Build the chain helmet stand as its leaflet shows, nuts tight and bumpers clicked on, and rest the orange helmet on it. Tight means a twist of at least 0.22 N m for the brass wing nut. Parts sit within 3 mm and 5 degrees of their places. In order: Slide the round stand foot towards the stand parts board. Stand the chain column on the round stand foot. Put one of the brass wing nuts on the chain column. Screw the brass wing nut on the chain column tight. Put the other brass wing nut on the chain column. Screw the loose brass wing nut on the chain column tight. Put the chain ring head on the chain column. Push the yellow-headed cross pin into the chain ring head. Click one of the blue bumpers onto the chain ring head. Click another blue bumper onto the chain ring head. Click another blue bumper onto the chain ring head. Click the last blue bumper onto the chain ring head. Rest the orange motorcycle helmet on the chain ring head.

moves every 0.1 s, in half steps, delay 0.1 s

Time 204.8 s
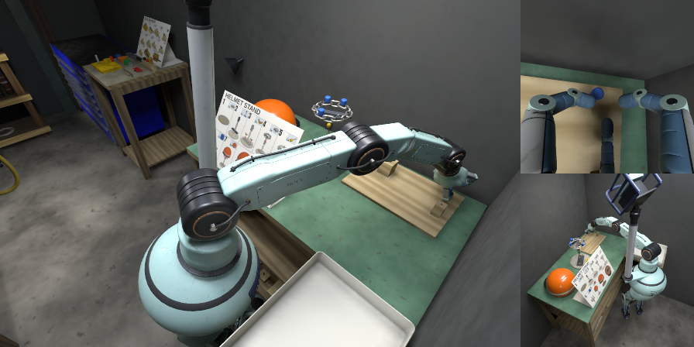C541 R672669425558578523536501407037t500474632i523513632m477513632e558595381

hold
Rt500491505i493496503m507496503
hold
Ri493496503m507496503
Ri492496502m507496502
Rt500499501i492496502m508496502
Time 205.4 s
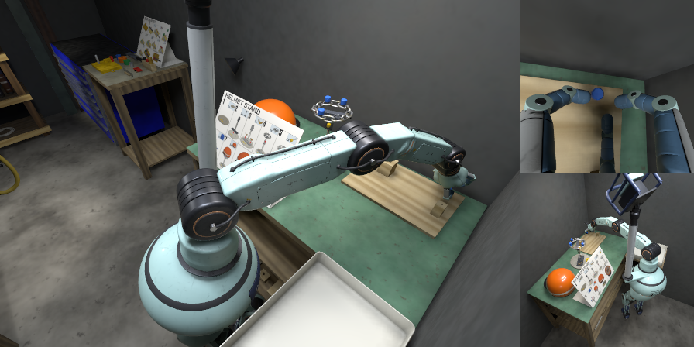C541 R672669425558578523537501407032t500465637i516509636m484509636e558595381

Ri492496502m508496502
Ri492495501m508495501
Ri492495501m508495501
Rt500499501i492495500m508495500
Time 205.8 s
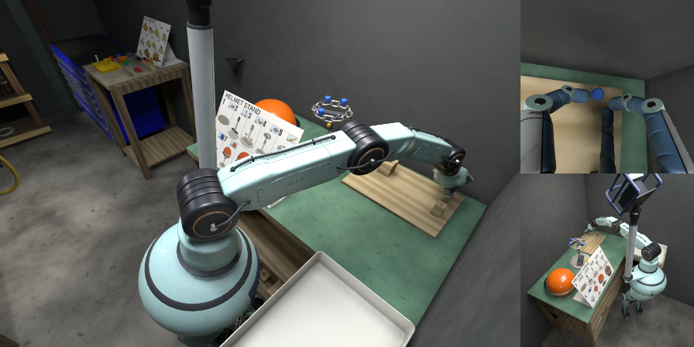C541 R672669425558578523537501407019t500464638i507504638m492504638e558595381

Ri495497501m506497501
Rt500499501i497500502m504499502
Rt500498502i498501503m502501503
Rt500484505i499502503m500501503
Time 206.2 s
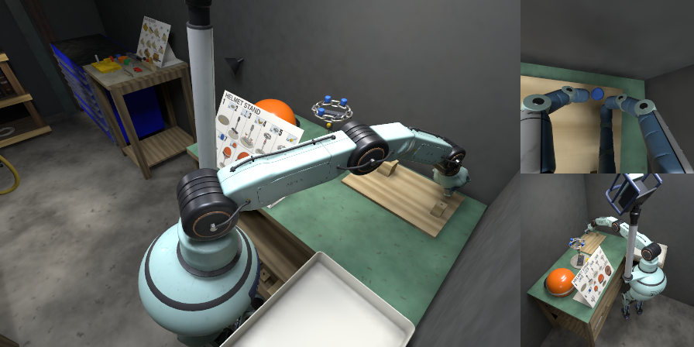C541 R672669425558578523537501407018t500463639i507502643m494502643e558595381

Rt500481506i500502503m499502503
Rt500484504
Rt500490503
Rt500493501m501500500
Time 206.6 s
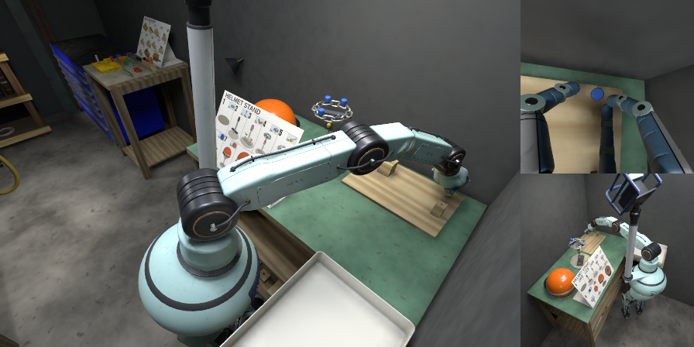C541 R672669425558578523537501407036t500439646i507504647m492504647e558595381

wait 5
R506506500
R514512502
R514518502
R510516502
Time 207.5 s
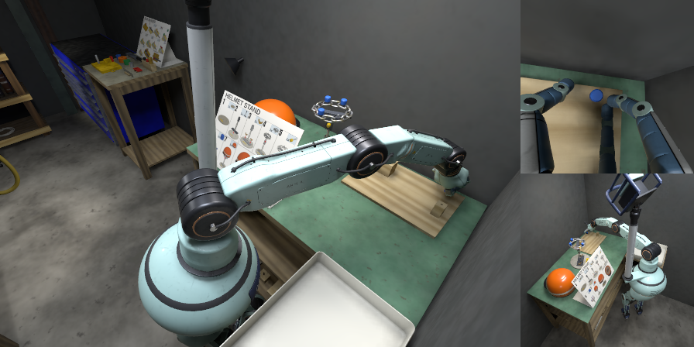C541 R674671426558578523537501407036t500439646i507504647m492504647e558602381

R506514500
R502514501
R499514502
R500510504
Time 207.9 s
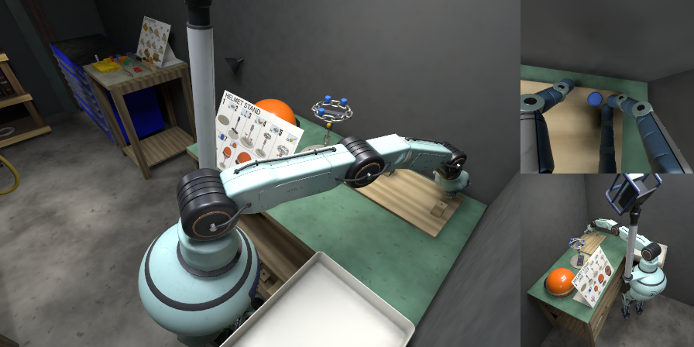C541 R674674426558578523537501407036t500439646i507504647m492504647e559606381

R498506504
R498504504
hold
hold
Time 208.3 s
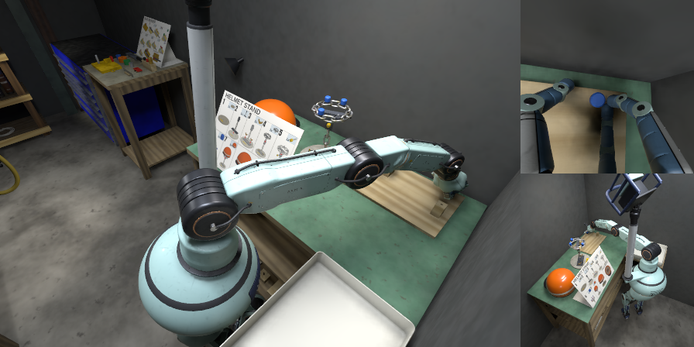C541 R674675427558578523536501407036t500439646i507504647m493504647e559607382

hold
Rt500525501
Rt500524501
Rt500523500
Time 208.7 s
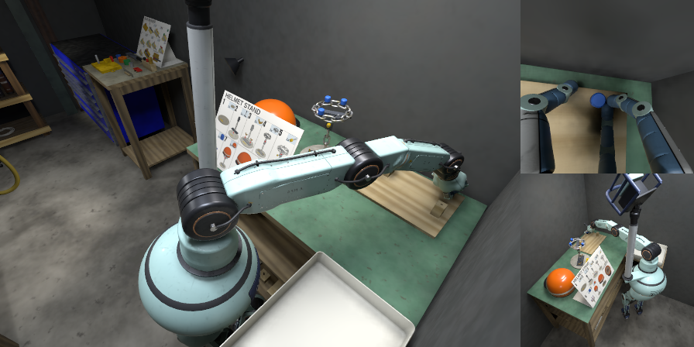C541 R674675427558578523537501407024t500457648i507504647m493504647e559607382

Rt500516499
Rt500511499
hold
Rt500506499
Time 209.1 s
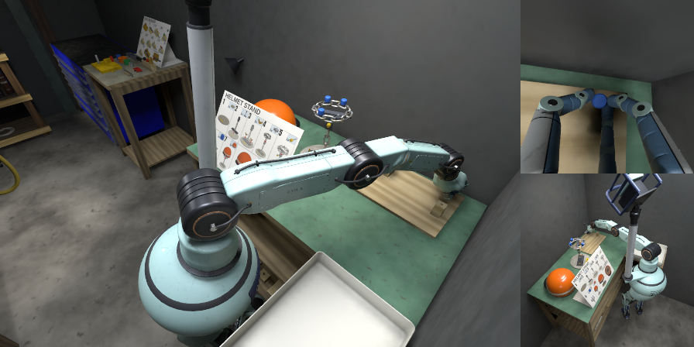C541 R674675427558578523537501407015t500471647i507505647m493505647e559607382

R500500500t500509498i499499499m501498499
Rt500510498i498498499m501497499
Rt500511497i498496498m501495498
Ri498494498m502493498
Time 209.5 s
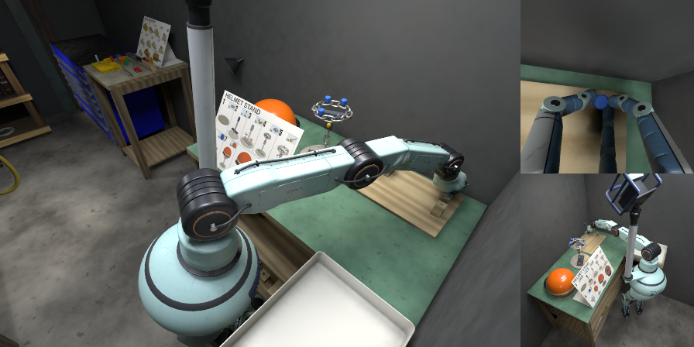C541 R674675427558578523537501407014t500474647i507506647m492506647e559607382

Rt500510496i497493497m502491497
R500500500
R498496499
R496492498
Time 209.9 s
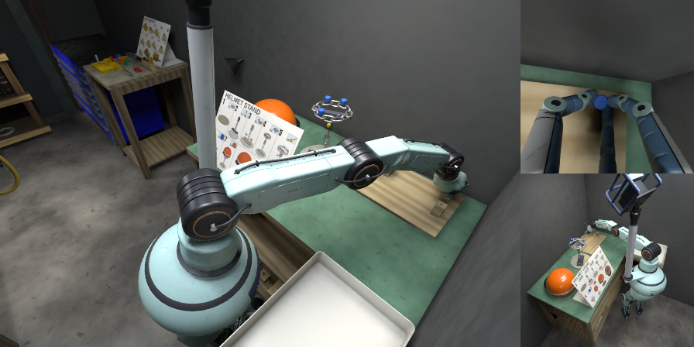C541 R674675427558578523537501407014t500474647i507505647m492505647e559606382

R492482499
R488470502
R479454504498498499500
R471440507498496499500
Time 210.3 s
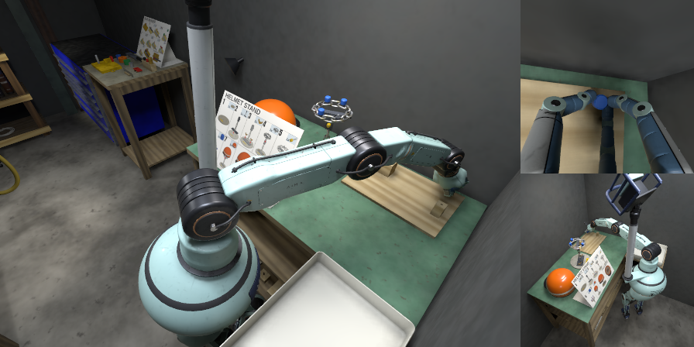C541 R671669427559578523537500407014t500474647i507505647m492505647e557594382

R462426513500494500500
R456418517499492502500
R449412520499492502500
R442408526499490502500
